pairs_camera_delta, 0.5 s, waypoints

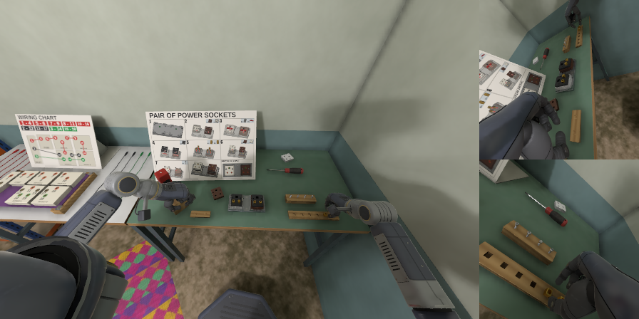R 384 223 689, 0 72 70, 3 -70 72, 11, tips 15 28 125, 15 65 125, 6 44 74, -10 40 66, -21 39 59. L -217 183 615, 0 71 70, -86 35 -36, 4, tips 17 -33 107, 18 -61 108, 6 -43 74, -10 -40 66, -21 -39 60. Base. Camera 693, 0 -71 -70

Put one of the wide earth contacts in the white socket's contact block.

R: position x=-1 y=+15 z=+18 rotation rx=-0.1 ry=+2.2 rz=+2.1 grip=-1 thumb thumb_x=+0 thumb_y=+0 thumb_z=+0 index index_x=+0 index_y=+0 index_z=+0 middle middle_x=+0 middle_y=+0 middle_z=+0 ring ring_x=+0 ring_y=+0 ring_z=+0 little little_x=-1 little_y=+0 little_z=-1 | L: position x=+0 y=+0 z=+0 grip=+1 thumb thumb_x=+0 thumb_y=+0 thumb_z=+0 index index_x=+0 index_y=+0 index_z=+0 middle middle_x=+0 middle_y=-1 middle_z=+0 ring ring_x=+0 ring_y=+0 ring_z=+0 little little_x=+0 little_y=+0 little_z=-1 | base forward=+0 left=+0 turn_left=+0.0
